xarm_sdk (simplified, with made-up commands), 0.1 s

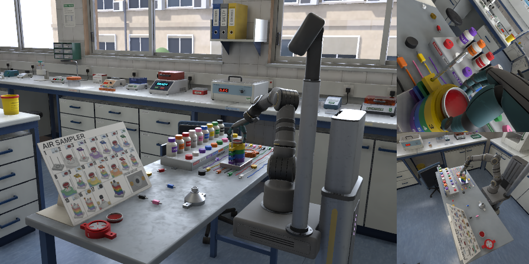R 388 -303 131, 1 -1 -100, 97 23 1, 53, tips 14 6 105, 17 72 105, 3 70 105. Base. Camera -348 1342 606, 49 -84 -24, -86 -51 1
arm.set_servo_cartesian([387.9, -303.0, 130.8, 179.7, 0.7, 103.5])
arm.set_gripper_position(554)
arm.move_thumb(14.0, 5.8, 104.8)
arm.move_index(17.2, 71.6, 105.5)
arm.move_middle(3.4, 70.5, 105.1)
base.move(0.0, 0.0, 0.0)

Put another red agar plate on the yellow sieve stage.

arm.set_servo_cartesian([388.2, -303.6, 132.6, 179.8, 0.7, 103.5])
arm.set_gripper_position(642)
arm.move_thumb(14.0, 0.8, 104.8)
arm.move_index(17.2, 77.0, 105.5)
arm.move_middle(3.4, 78.1, 105.1)
base.move(0.1, -0.1, 0.0)
